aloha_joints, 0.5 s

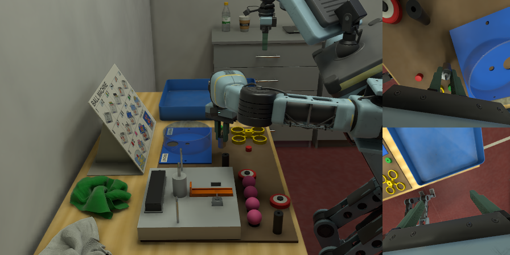R joints 39 119 8 103 122 -98 15, 380 -487 294, 0 0 -100, 0 -100 0, 110. L joints 127 10 -98 84 97 -84 -43, 523 -5 72, 0 0 -100, 90 -44 0, 20. Torso joints 347. Base. Camera 408 1302 728, 15 -89 -42, -99 -16 -3
[2.225, 0.171, -1.713, 1.461, 1.693, -1.459, -0.753, 0.18, 0.682, 2.072, 0.134, 1.801, 2.125, -1.707, 0.268, 1.00, 0.347, 0.000, 0.000, 0.000]

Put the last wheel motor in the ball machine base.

[2.289, 0.421, -1.673, 1.645, 1.728, -1.533, -1.130, 0.13, 0.680, 2.070, 0.131, 1.804, 2.122, -1.704, 0.270, 1.00, 0.349, 0.000, 0.000, 0.000]
